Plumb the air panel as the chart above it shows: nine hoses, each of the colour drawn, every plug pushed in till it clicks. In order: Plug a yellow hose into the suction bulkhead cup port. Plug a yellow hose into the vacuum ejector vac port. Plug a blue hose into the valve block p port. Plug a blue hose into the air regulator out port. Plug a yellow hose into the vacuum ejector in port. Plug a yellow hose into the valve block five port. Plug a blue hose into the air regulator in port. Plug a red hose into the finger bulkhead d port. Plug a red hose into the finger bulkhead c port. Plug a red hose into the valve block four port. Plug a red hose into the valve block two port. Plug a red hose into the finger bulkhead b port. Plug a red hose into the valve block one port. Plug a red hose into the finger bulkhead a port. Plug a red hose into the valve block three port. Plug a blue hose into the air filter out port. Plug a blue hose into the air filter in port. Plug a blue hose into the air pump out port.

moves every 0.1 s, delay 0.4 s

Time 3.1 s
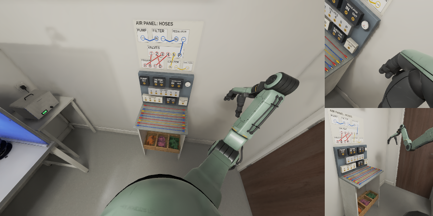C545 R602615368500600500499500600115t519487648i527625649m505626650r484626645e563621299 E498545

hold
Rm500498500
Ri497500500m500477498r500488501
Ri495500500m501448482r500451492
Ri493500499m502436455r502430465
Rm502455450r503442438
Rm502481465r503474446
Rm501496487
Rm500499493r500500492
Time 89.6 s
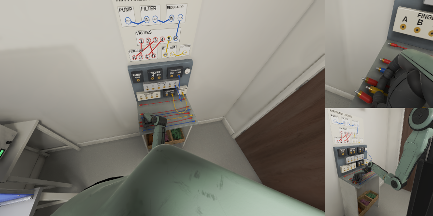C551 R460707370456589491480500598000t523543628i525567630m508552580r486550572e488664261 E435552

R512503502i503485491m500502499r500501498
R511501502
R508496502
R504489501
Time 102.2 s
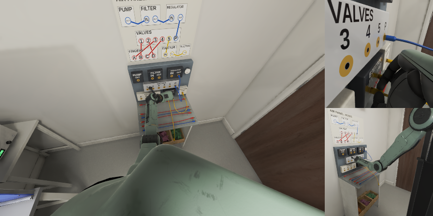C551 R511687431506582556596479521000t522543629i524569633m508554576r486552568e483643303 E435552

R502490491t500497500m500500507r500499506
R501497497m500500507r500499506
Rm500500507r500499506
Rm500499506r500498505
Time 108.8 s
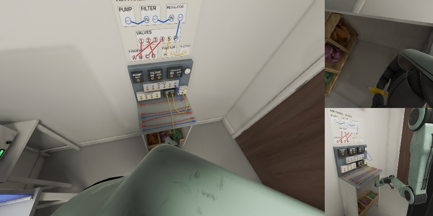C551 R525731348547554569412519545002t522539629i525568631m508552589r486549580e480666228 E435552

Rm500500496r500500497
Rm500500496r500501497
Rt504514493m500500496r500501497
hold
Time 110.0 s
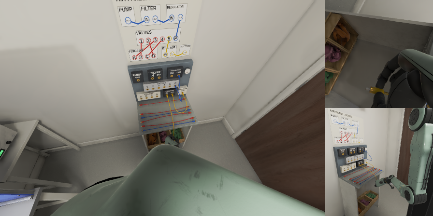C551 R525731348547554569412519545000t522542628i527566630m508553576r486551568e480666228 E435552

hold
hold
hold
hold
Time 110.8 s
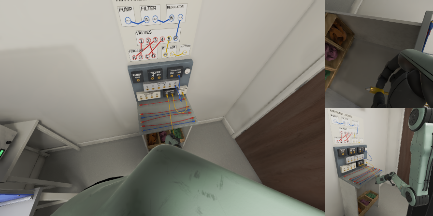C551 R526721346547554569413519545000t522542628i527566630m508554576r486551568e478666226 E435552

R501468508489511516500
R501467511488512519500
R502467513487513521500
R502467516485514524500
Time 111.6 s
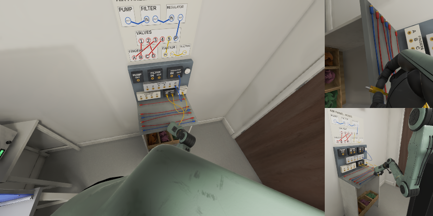C551 R525696351526591532428496569000t523542628i527566630m508554576r486551568e491666245 E435552

R504466524487521529500
R502467524491524526500
R501468525495527523500
R500469526499531520500
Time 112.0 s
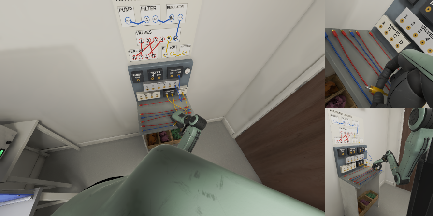C551 R525681360488599507452488587000t523542628i527566630m508554576r486551568e506660265 E435552

R499470527502534516500
R498474527503534512500
R497478527504533510500
R496483527504532508500
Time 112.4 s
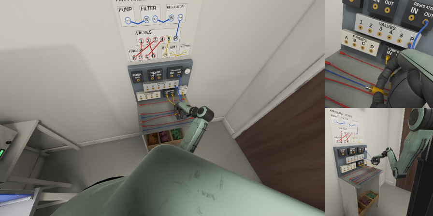C551 R524667371456589510496486599000t523542628i527566630m508554576r486551568e510657271 E435552

R496490527503530505500
R495495528502528502500t501516492i501485491
R495499529501526500500
R495504530500524498500
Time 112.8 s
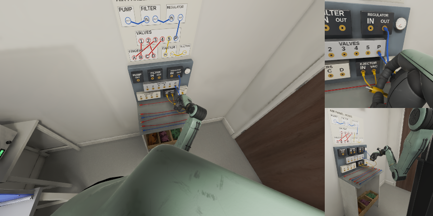C551 R524656385454581537546486588000t523542628i527566630m508554576r486551568e504659270 E435552

R495509530499523496500
R495510530499523496500
R495511531499522495500
R494512533498521494500
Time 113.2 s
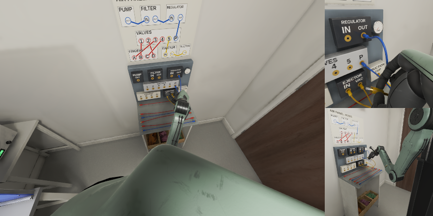C551 R523656398470579553576487563000t521542628i526566630m508554576r486551568e498659274 E435552

R493513534497521495500
R493511532498518495500
R493510529498515495500
R495507521499510497500
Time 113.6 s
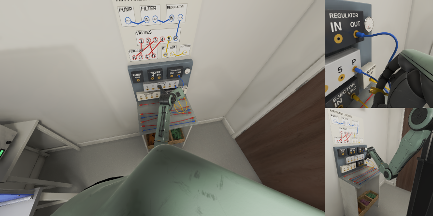C551 R522661412493582557592484536000t521542628i526566630m508554576r486551568e492654286 E435552

R498502509499505498500
hold
hold
hold
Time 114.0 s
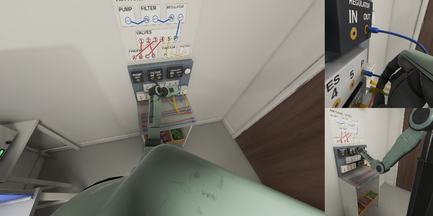C551 R521665424509583555597480514000t521542628i526566630m508554576r486551568e487644301 E435552

hold
hold
hold
hold
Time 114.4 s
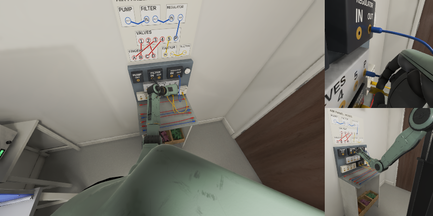C551 R520665425511584554597479513000t521542628i526566630m508554576r486551568e486643302 E435552

hold
R499501505501500500500
R499502509
R499501511
R498499510
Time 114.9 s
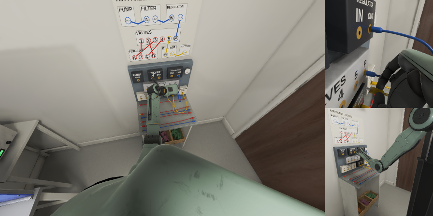C551 R520665425511584554597479513000t521542628i526566630m508554576r486551568e486643302 E435552

R498499508
R499500505
R498497502
R497496501
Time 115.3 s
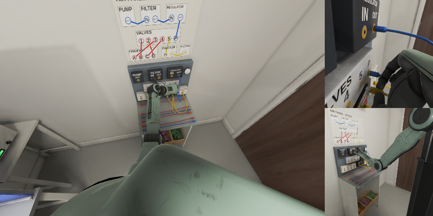C551 R520666429511583555597479513000t521542628i526566630m508554576r486551568e486640305 E435552

R496495501
R495494501
hold
R497497501
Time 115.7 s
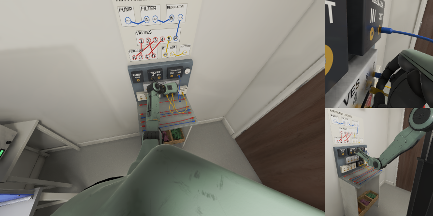C551 R519665430511583554597479513000t521542628i526566630m508554576r486551568e485639307 E435552

hold
hold
hold
R496497502t504521488i503480487
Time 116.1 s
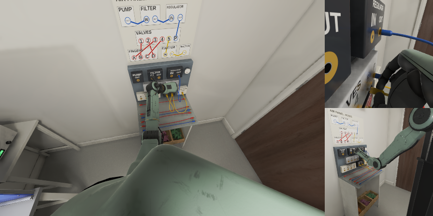C551 R518664430511583554597479513000t521542628i526566631m508554576r486551568e485639307 E435552

R493496504t505523487i504478486
R492495506i504477485
R493495506
R495496506
R495498507
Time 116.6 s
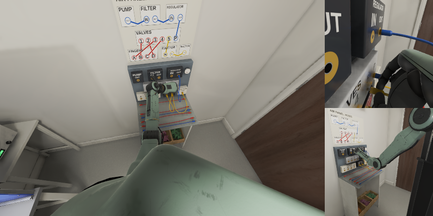C551 R518664430511583554597479513000t521543628i525566631m508554576r486551568e484639307 E435552

R495498507
R495497506
R495497505
R495497505
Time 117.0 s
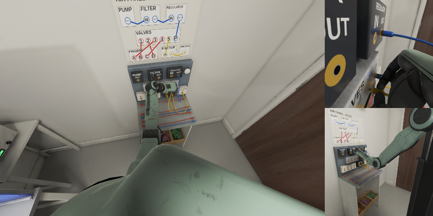C551 R517664432511583554597479512000t521543628i525566631m508554576r486551568e484638309 E435552

R495497506
hold
hold
R495498506
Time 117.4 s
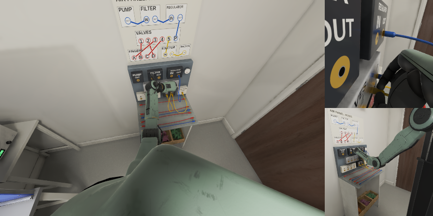C551 R517664432511583554597479512000t521543628i525566631m508554576r486551568e484637309 E435552

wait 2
R498499501t503512494i503487492
R496498501t500499500i500499500
R495498502500499500500i498500500
R495498502i497500500
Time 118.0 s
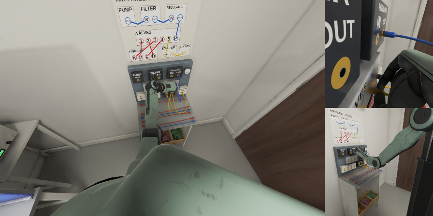C551 R517663433511583554597479512000t520543628i525567632m508554576r486551568e484637309 E435552

R498494499t500499500i499500499
R499488496t500498500i500500499
R501484490t500495500i500504498m500500501r500500501
R502484487t501495500i499507499m500499506r500498505
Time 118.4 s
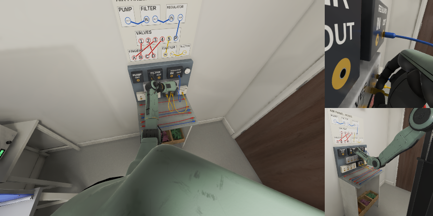C551 R517663432511583555597479513000t520542628i524569633m508554576r486551568e484637308 E435552

R502490491t501497500i499505499m500498509r500499506
Rt501500501m500498509r500499506
Rm500500507r500499506
Rt501501500r500499505
